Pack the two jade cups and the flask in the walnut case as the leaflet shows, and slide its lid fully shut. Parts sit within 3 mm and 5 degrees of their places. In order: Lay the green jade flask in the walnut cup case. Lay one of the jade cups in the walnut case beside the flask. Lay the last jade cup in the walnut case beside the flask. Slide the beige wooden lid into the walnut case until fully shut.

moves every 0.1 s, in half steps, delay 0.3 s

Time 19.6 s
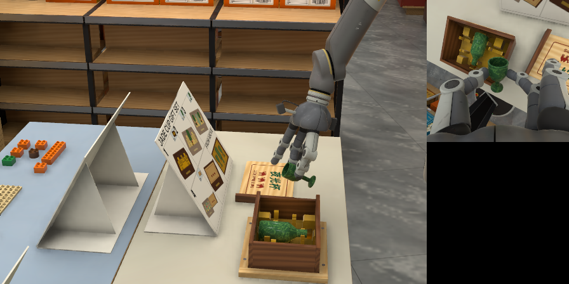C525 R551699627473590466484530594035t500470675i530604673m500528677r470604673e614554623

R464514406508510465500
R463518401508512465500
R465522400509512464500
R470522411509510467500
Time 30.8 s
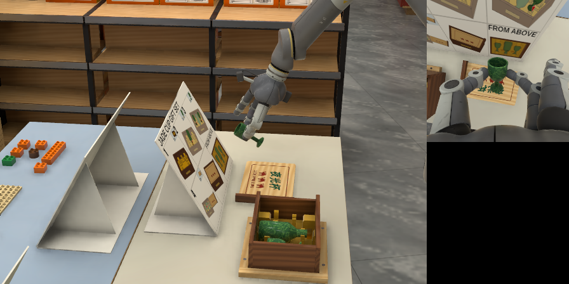C525 R524696684461592500502501600035t500469675i530606672m500527677r470602674e603566637

R526510394506504467500e480496426
R523512394506504467500
R521514390507506468500
R520518389509506467500
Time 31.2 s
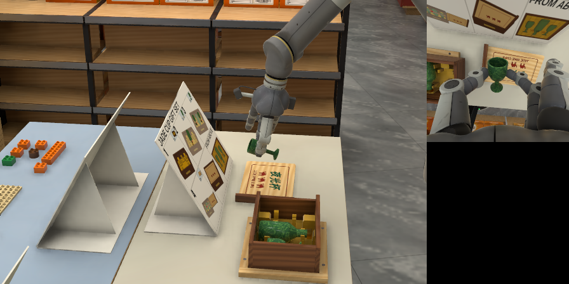C525 R531698660484599504505497600035t500469675i530606672m500527677r470602674e602561620

R520522389510506466500
R517528391512508468500
R512530399511508470500
R509526423511506478500
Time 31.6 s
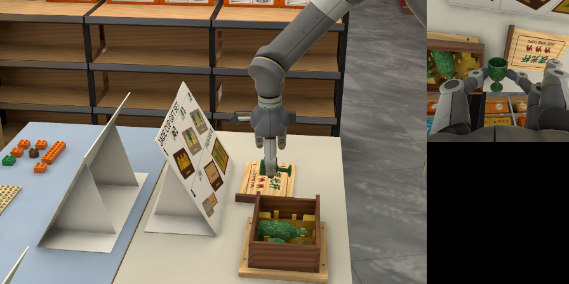C525 R537702633511599510508489599035t500469675i530606672m500527677r470602674e594564598

R504520451507502485500
R503512476501502492500
R501506492
R499502498
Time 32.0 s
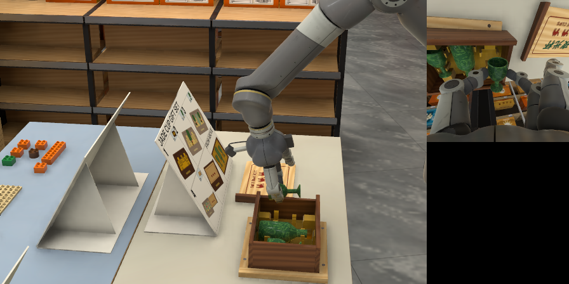C525 R539707617527595516510480597035t500469675i530606672m500527677r470602674e588571586

hold
R500500500
hold
R500502500
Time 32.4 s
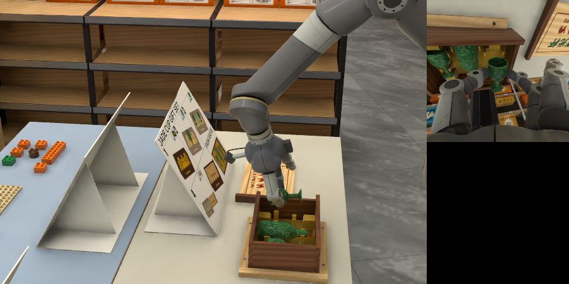C525 R539708615529594516511480597035t500469675i530606672m500527677r470602674e586573584

R501510502500500497500
R501522502
R501536502500502497500
R501544502500502497500
R501538502
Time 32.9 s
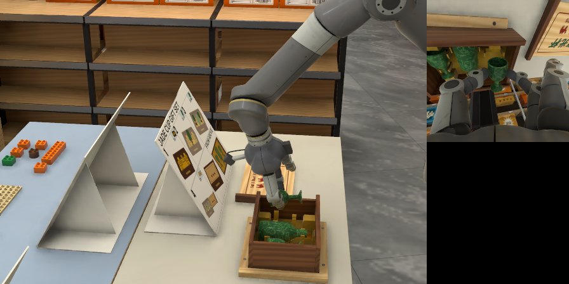C525 R539710615530594516511480597035t500469675i530606672m500527677r470602674e585574584

R500528500
R500516500
R500508500
hold
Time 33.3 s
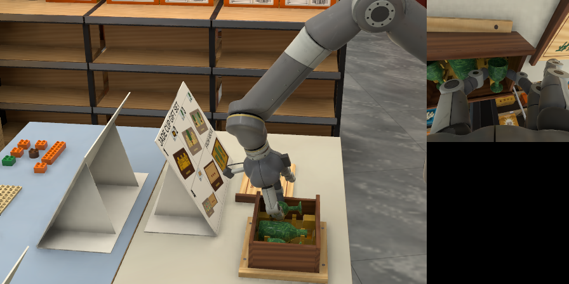C525 R539718615532593516511479597035t500469675i530606672m500527677r470602674e581580584

hold
hold
Rt500506499m500492498r500503498
R500498500t500501500i500501500m500499500r500501500
R500496500t500498500m500501500
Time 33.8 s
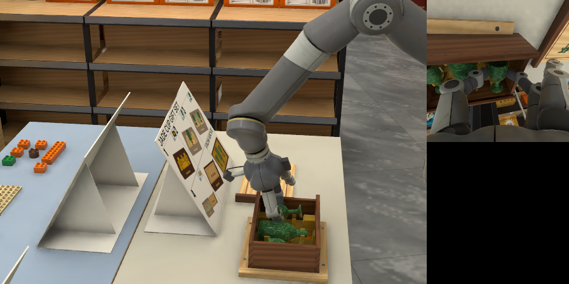C525 R539720615532593516511479597035t500469675i530606672m500527677r470602674e580581584

R500492500m500501500
R500478500i500500501
R500464497500502500500i500507495m500502500r500509495
R499458498497510502500i500512491r500512492
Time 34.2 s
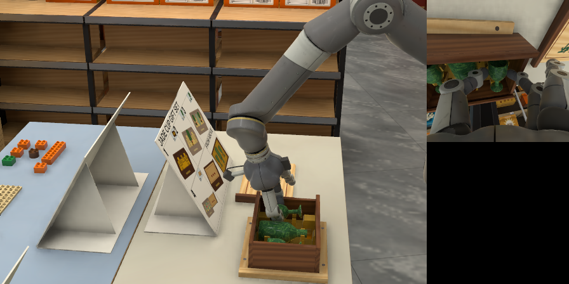C525 R539719615532593516511479597037t500468676i530605672m500529678r470602674e580581584

R498458504495522506500t500499500i500508494m500502500
R493466517492540510500i500515488r500512491
R488474528486556512500m500501500r500509493
R483478539485562513500
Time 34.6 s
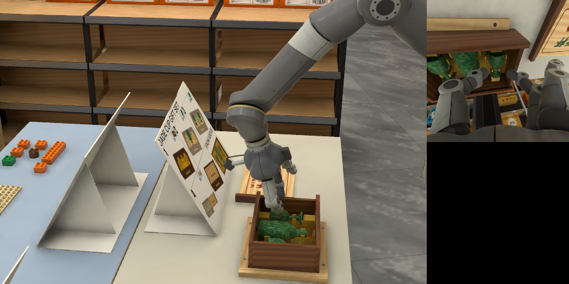C525 R539712615531594513517481597040t500467675i530610669m500530678r470610669e583577585

R480482545485562513500i500509492r500506495
R483488546482562510500i500503497r500506495
R486494549481564508500i500505496
R488502552481564504500i500505496
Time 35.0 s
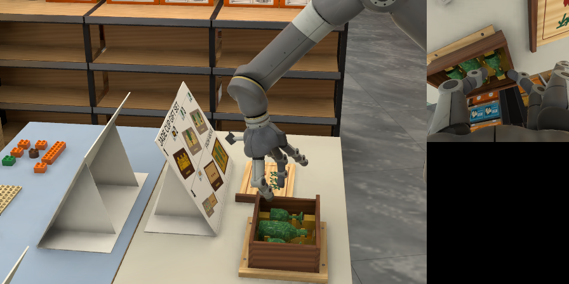C525 R535706622522597490562494578041t500466676i530620661m500531678r470620661e586572597

R491510550480560502500i500503497
R493520549477560499500i500503497
R496530547476558497500
R501542543472556495500
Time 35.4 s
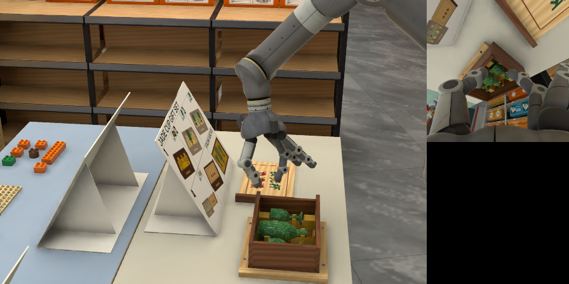C525 R533705631510595471589504545041t500466676i530623659m500531678r470623658e585573607

R505548538473550492500
R505548528477538492500
R504542517483526493500
R503528508491512497500
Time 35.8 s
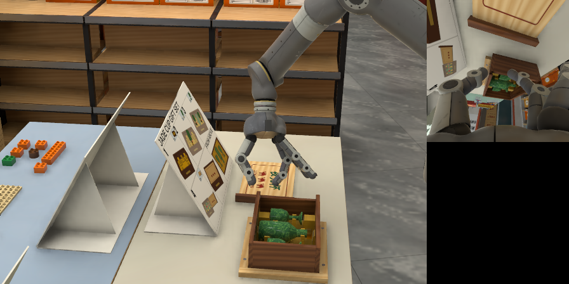C525 R532714642495586450600504497041t500466676i530624657m500531678r470623658e581584625

R501514502496504501500
R500506500
hold
hold
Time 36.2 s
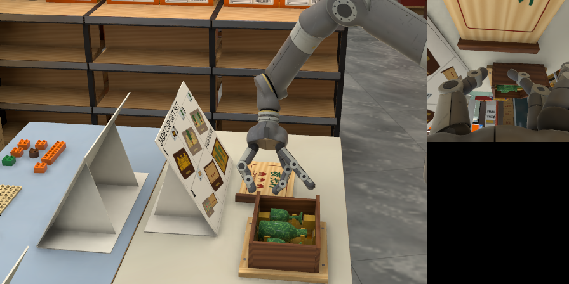C525 R532720644492582443599500485041t500466676i530624657m500531678r470623658e579590631

hold
R502508499
R500518500
R500530500
R500536500
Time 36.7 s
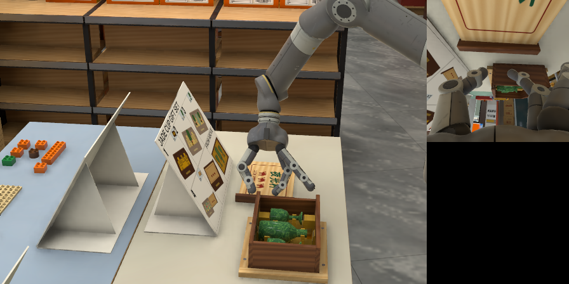C525 R532721644491582443599500484041t500466676i530624657m500531678r470623658e579591632

R500530500
R501522502
R504514512
R504510524
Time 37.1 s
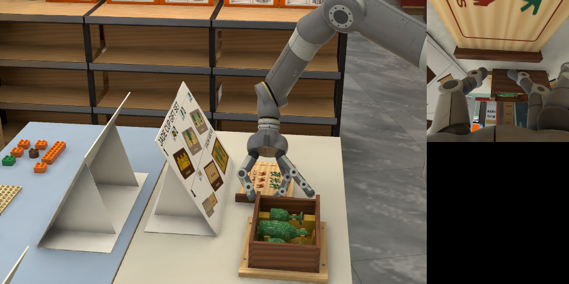C525 R532728644491582443599500485041t500466676i530624657m500531678r470623658e577596633

R505506535
R506502544
R507500549
R510500549
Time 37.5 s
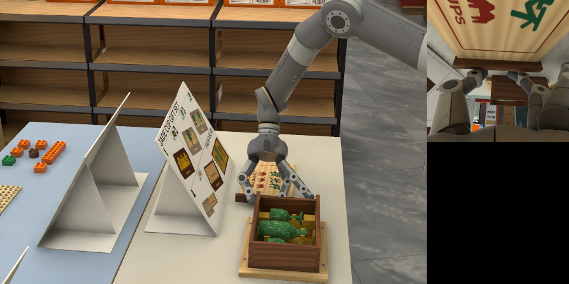C525 R533731646491582443599500485041t500466676i530624657m500531678r470623658e577598635

R508500546
R505500543t500500501
R505500535
R506500525
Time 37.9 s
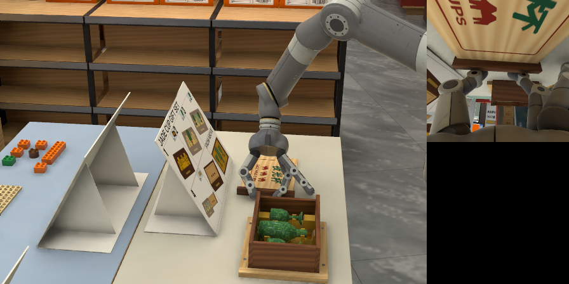C525 R534731657491582443599500485041t500466676i530624657m500531678r470623658e578601641

R503500515
R500502507
Rt500500499
R501500502
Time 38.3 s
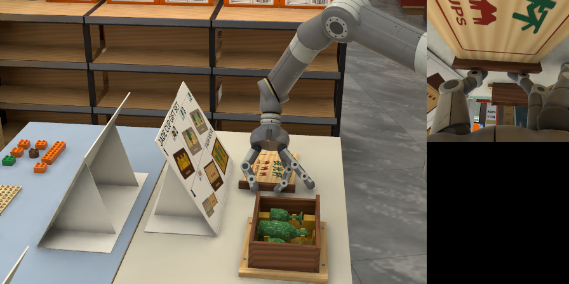C525 R535731665491582443599500484042t500466676i530624657m500531678r470623658e579604645

hold
hold
R499482498
R498462494503502500500t500504499i500498502m500494498
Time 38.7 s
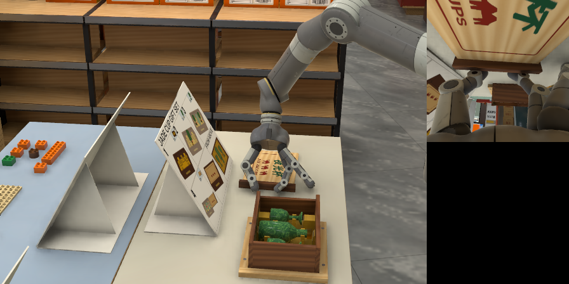C525 R536731666491582443599500485042t500466676i530624657m500531678r470623658e579605646

R500448490508516504500t500509498i500493506m500487497r500496503
R502444489514532510500t500511497m500483495r500492506
R504450492519544513500t500500501i500502498m500501501r500502498
R506460491522550514500t500495502m500509503r500504497
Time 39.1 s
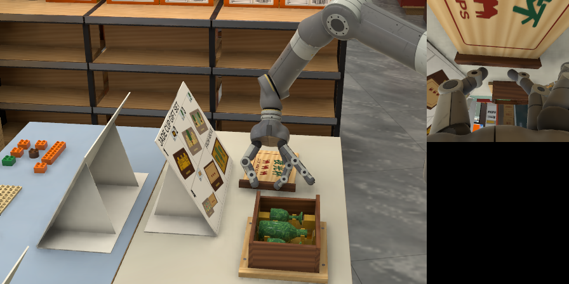C525 R535725665489583445598501482037t500468675i530624658m500528677r470623658e581596642

R508466494521552512500t500494502r500507494
R507468495520554511500r500505496
R506470498520554508500r500505495
R505474497519552506500
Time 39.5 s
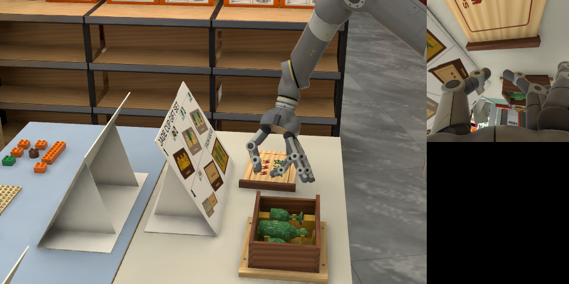C525 R536716664467587462588513455029t500472675i530622659m500524677r470618663e587581633

R504476495518552505500
R503478498516554501500
R504480499512556499500
R503480500509558496500
